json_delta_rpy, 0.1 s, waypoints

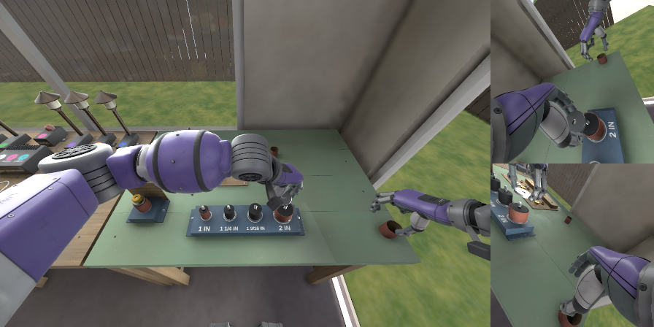R 339 -397 87, 0 1 -100, 93 36 0, 57, tips 15 11 124, 24 82 125, 6 83 125, -10 40 66. L 391 -107 122, 0 0 -100, -49 87 0, 42, tips 15 -19 124, 24 -76 125, 6 -75 125, -10 -43 56. Base. Head 0 48. Camera 150 0 528, 67 0 -74, 0 -100 0

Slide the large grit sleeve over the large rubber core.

{"right": {"position": {"x": -2.8, "y": -43.7, "z": -16.2}, "rotation": {"roll": -0.2, "pitch": 0.0, "yaw": -9.2}, "thumb": {"thumb_x": 0.1, "thumb_y": -0.2, "thumb_z": 0.0}, "index": {"index_x": 0.0, "index_y": 0.2, "index_z": 0.0}, "middle": {"middle_x": 0.0, "middle_y": 0.1, "middle_z": 0.0}, "ring": {"ring_x": -0.2, "ring_y": 0.0, "ring_z": -0.5}}, "left": {"position": {"x": -10.6, "y": -11.3, "z": -7.7}, "rotation": {"roll": 0.0, "pitch": -0.1, "yaw": 0.4}, "grip": 0.28, "thumb": {"thumb_x": 1.4, "thumb_y": -13.1, "thumb_z": -2.0}, "index": {"index_x": -0.9, "index_y": 7.4, "index_z": -1.0}, "middle": {"middle_x": 0.0, "middle_y": 5.5, "middle_z": -1.2}, "ring": {"ring_x": 0.0, "ring_y": 0.9, "ring_z": 0.0}}, "base": {"forward": 0.3, "left": 0.1, "turn_left": 0.0}, "head": {"pan": 0.3, "tilt": -0.2}}
